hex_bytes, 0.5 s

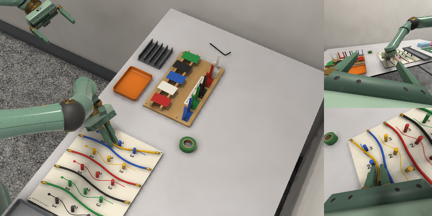R -11 1564 1141, 52 71 -47, -67 0 -74, 12. L -227 1347 1456, 73 8 -68, -67 25 -69, 110. Camera 1583, 8 76 64, 99 -11 0

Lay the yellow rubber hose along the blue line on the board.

99478972F89C86377DE308008007FF800800800000
